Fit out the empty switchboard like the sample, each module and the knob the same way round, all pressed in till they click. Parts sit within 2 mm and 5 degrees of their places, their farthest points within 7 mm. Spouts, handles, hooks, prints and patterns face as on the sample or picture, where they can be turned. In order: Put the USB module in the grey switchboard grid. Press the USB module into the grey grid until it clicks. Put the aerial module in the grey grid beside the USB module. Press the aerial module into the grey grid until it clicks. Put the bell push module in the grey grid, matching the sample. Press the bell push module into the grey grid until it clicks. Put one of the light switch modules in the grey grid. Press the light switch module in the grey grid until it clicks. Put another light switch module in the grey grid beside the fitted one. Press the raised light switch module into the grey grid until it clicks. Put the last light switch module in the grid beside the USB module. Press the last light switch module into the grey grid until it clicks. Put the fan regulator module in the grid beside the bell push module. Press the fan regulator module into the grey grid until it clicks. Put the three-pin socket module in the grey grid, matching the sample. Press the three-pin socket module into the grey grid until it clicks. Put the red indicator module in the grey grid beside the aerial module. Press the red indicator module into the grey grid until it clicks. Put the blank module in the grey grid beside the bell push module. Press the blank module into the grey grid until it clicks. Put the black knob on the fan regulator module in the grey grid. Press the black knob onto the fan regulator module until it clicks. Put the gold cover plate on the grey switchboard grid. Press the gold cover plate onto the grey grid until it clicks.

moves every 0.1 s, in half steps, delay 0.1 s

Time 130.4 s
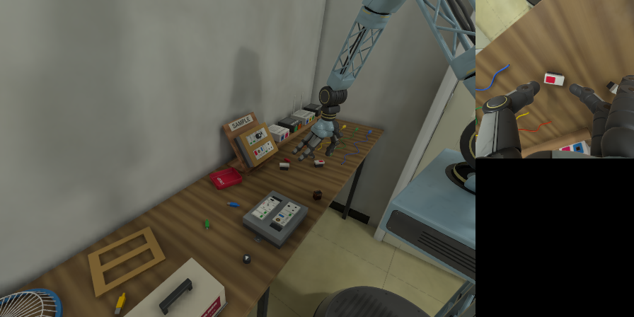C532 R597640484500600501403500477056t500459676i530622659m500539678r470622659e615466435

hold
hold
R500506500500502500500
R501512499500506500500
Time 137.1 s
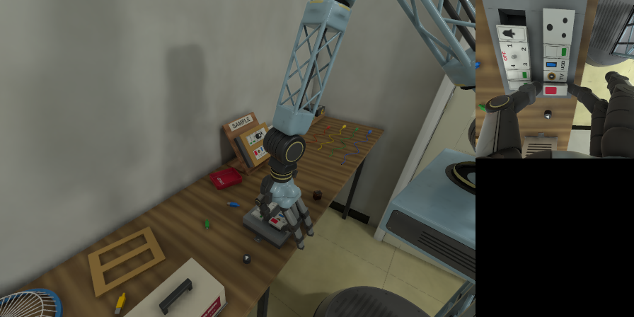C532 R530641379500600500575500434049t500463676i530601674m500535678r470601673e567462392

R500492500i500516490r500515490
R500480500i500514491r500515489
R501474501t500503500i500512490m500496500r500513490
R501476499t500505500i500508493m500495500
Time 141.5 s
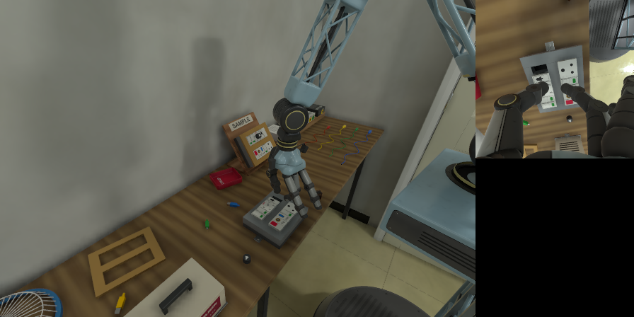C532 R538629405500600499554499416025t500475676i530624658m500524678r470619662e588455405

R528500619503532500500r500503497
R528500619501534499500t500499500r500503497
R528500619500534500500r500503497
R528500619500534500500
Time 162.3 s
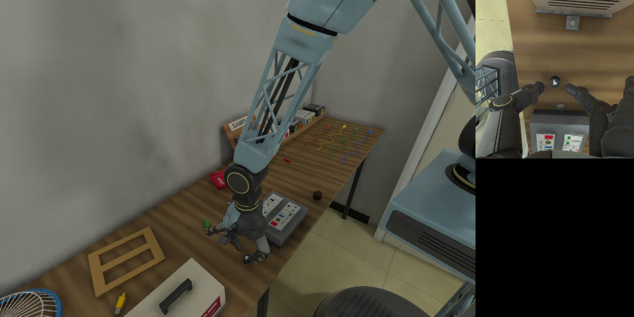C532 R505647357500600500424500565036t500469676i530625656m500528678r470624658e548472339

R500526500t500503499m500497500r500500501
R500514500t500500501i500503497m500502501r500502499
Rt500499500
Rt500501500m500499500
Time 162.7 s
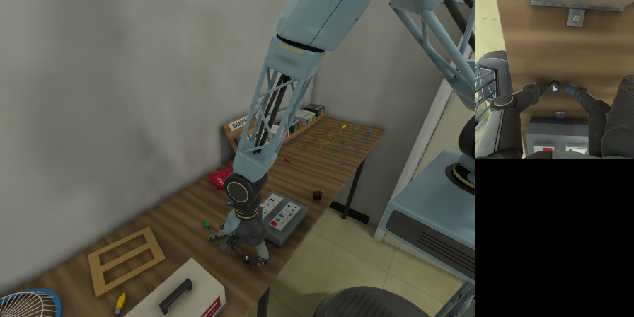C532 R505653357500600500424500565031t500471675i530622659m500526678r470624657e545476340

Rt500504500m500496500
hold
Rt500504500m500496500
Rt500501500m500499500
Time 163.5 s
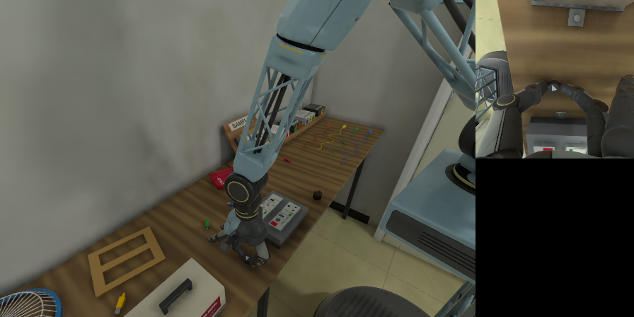C532 R505653357500600500424500565021t500475675i530619662m500519677r470623659e545476341

Rt500507498i500496503r500492506
Rt500507498i500498501m500490497r500492506
Ri500497502r500493505
Ri500496502r500493504
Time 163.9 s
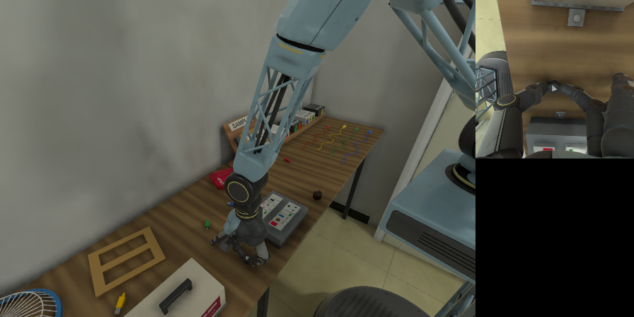C532 R505653357500600500424500565019t500476675i530610669m500519677r470613667e545476341

R500500500i500495503r500496502
R500490500i500496503r500496502
R501476501i500495503r500494503
R504454507500506500500i500498501r500493504
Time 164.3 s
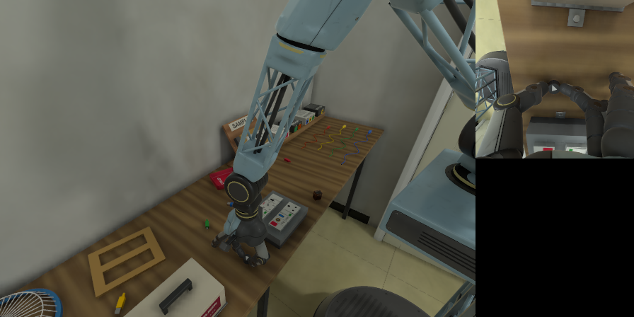C532 R505652357500600500424500565019t500476675i530606672m500519677r470606671e545475340

R506440514500516500500i500501499r500494503
R509436522500542500500i500500499r500495502
R514440526500568500500i500498501
R517444535500582500500i500496502r500497501e535472462
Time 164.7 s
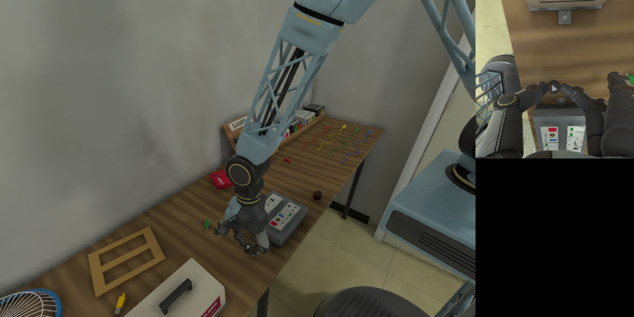C532 R506641360500600500435500576019t500477675i530603673m500519677r470598675e552467338

R521450545501586499500i500495502
R525462556501586499500
R531476567500586500500i500497501
R535488574500584500500i500497501
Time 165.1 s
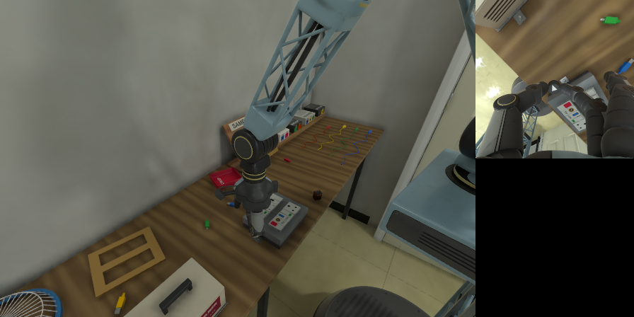C532 R511630369500600500491500600019t500477675i530598675m500519677r470595676e559462332

R537496578501584499500
R537500575501584499500e482516502
R534502572501584499500e479518502
R529502563500582500500e479520499
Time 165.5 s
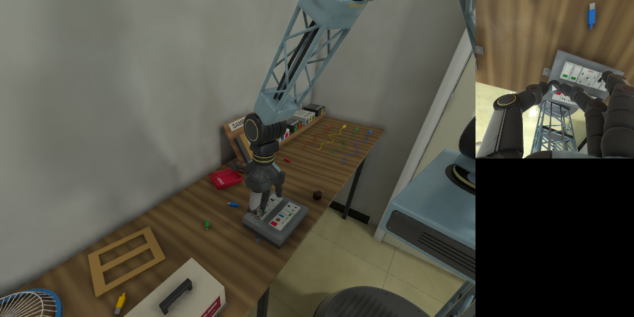C532 R518629385500600500551500586019t500477675i530595676m500519677r470595676e557463334

R524506553500574500500
R521514547501548499500
R521524547501522499500
R517526538
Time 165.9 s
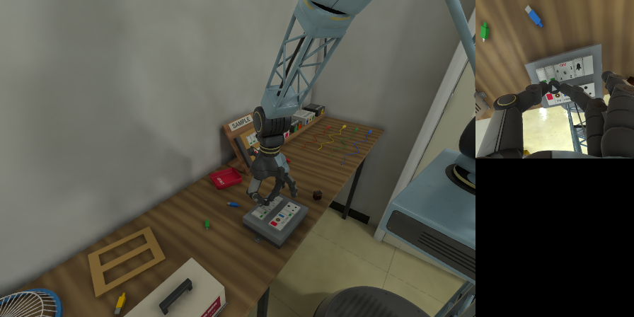C532 R524630397500600500587500549019t500477675i530595676m500519677r470595676e553467336

R511524521
R504512507500500500500
R501504501
hold
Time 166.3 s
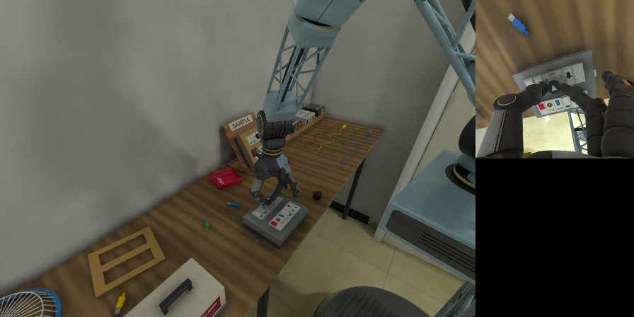C532 R526635402500600500588500547019t500477675i530595676m500519677r470595676e549470341

hold
R500504500500506500500
R500508500500510500500
R500512500
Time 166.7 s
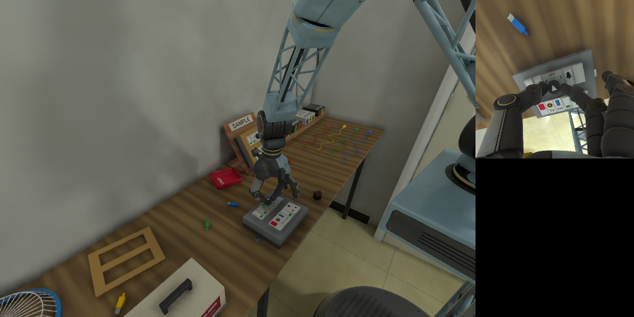C532 R526635402500600500589500545019t500477675i530595676m500519677r470595676e549471341

R500512500
R501512501
R501514501
hold
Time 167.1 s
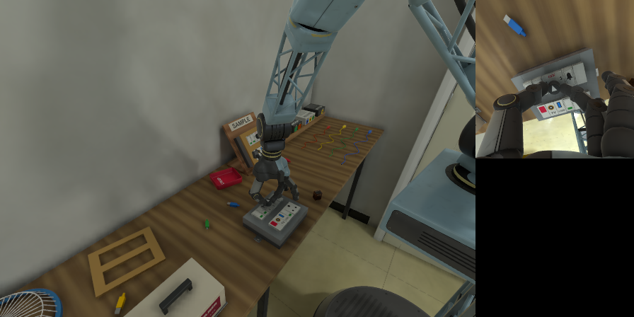C532 R526637402500600500590500543019t500477675i530595676m500519677r470595676e548472342

hold
hold
R500504503
R501498501
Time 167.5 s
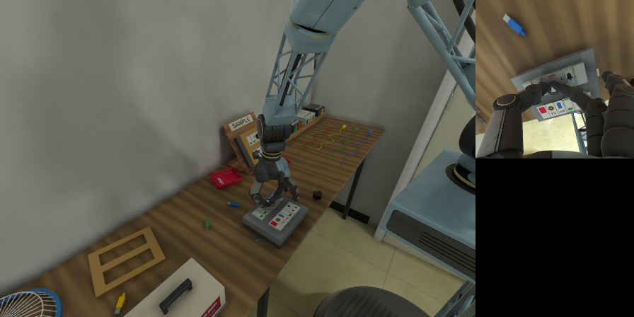C532 R526638402500600500590500543019t500476675i530595676m500518676r470595676e547472342

R501496501
R501494501
R500494503
hold
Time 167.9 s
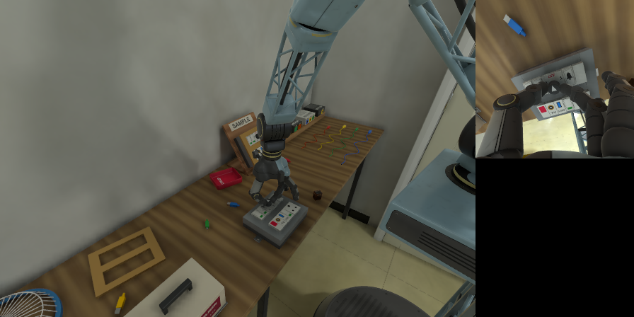C532 R526637402500600500590500543019t500476675i530595676m500519677r470595676e548471342

hold
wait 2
R500498500500498500500
hold
R501500501
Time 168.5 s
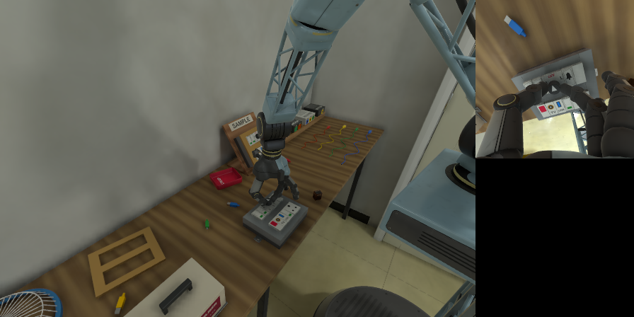C532 R526636402500600500590500543019t500477675i530595676m500519677r470595676e548471342

R501502501
R500504500
R500504500
R500504500
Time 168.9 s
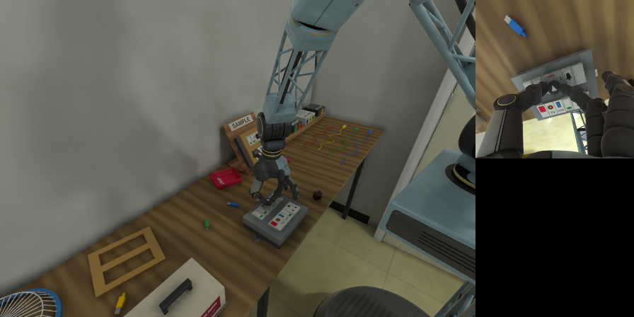C532 R526637402500600500590500544019t500477675i530595676m500519677r470595676e548471342

R501504501
R500506500
R500504500
hold
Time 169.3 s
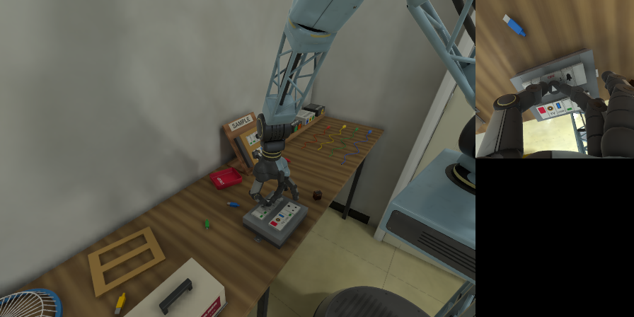C532 R526638402500600500590500544019t500477675i530595676m500519677r470595676e548472343

hold
R500502500
R500504500
hold
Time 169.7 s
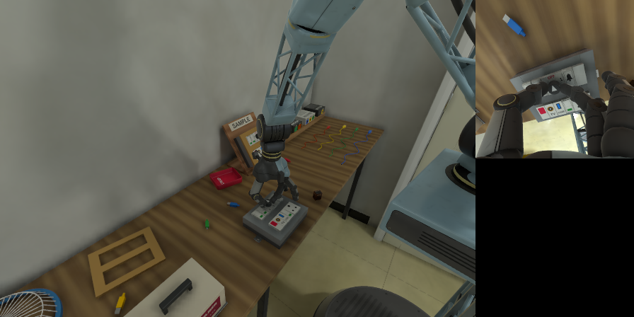C532 R526638402500600500590500544019t500477675i530595676m500519677r470595676e547472343

hold
hold
Rt500503499m500494498
Rt500499500m500499500
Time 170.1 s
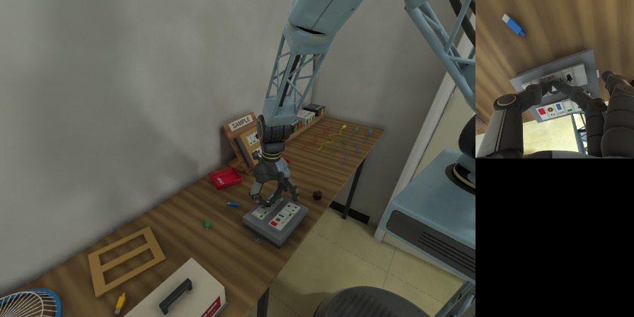C532 R526639402500600500590500544019t500477675i530595676m500519677r470595676e547472343

Rm500501500
hold
Rt500499500m500501500
hold
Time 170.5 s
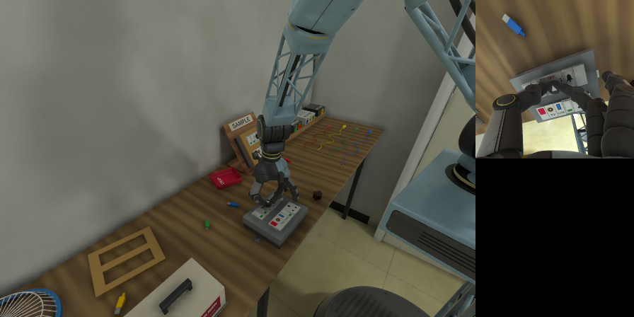C532 R526639402500600500590500544022t500475675i530595676m500521678r470595676e547472343

Rt500497500m500502500
Rt500498500
Ri500507497m500503500r500507497
Ri500516491r500518490
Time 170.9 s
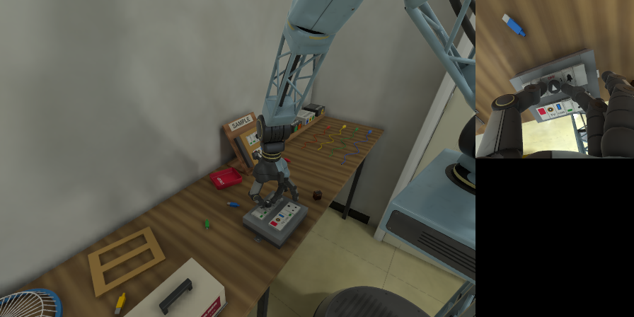C532 R526639402500600500590500544026t500473675i530595676m500523678r470595676e547472343

R500494500i500517490m500502500r500520489
R500486500i500516490r500516489
R503480500t500502500i500517488m500498500r500514489
R506480503i500511492m500496499r500508493
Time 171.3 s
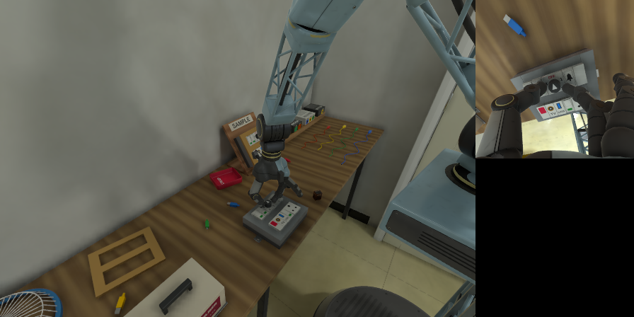C532 R526637402500600500590500544029t500473675i530613666m500525678r470615665e548472342

R507484504t500500501i500506495m500499500r500506495
R509488503t500503500m500497500
R509492503t500504500m500496500
R507494501t500505500
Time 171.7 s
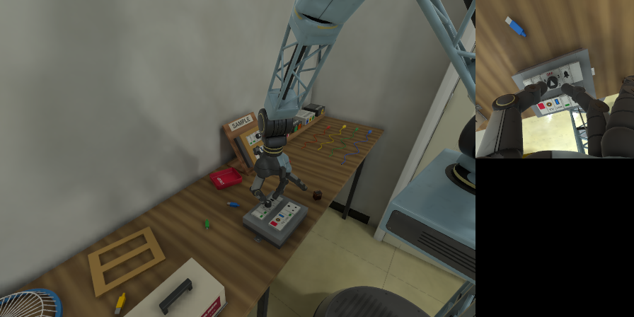C532 R527634403500600500590500544025t500474676i530624658m500522678r470625657e550469342

R507498501t500505500m500496500e501500496
R506500503t500504500m500496500e500500494
R504502501t500505500m500496500
Rt500505500m500496500
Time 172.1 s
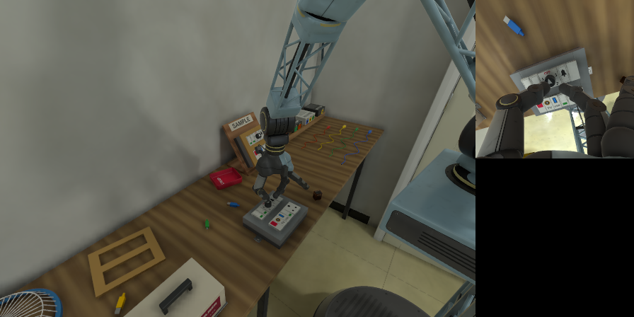C532 R528633403500600500590500544014t500480676i530624657m500517678r470625657e551469341

R500506500t500505500m500496500
R500508500t500505500m500496500
R500512500t500505500m500496500
R501514501t500505500m500496500
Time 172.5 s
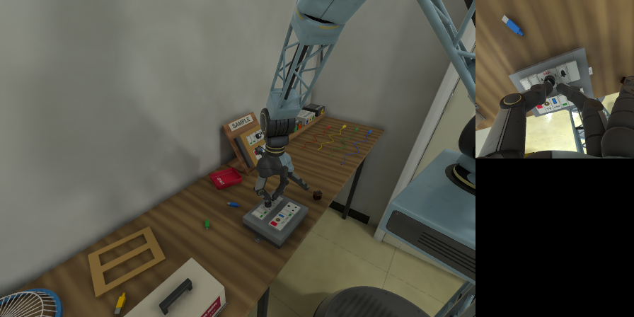C532 R529634403500600500590500544004t500485676i530624657m500513678r470625657e550469342

R501518501t500504500m500496500
R501524501t500501500m500498499
R504530501501500499500t500504499i500498502m500493497r500497503
R506534503t500506498i500494505m500489495r500493506
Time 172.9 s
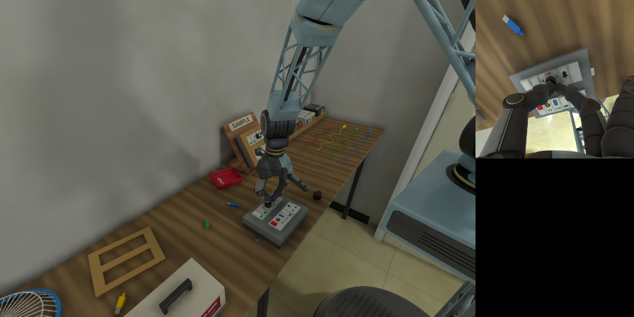C532 R528635403499600499590501544000t500489675i530624657m500510678r470625657e550470344

R507536504i500491508m500488495r500493506
R507538504i500492507r500492506
R509538505t500504500i500492506m500490496r500492506
Ri500492505r500492506
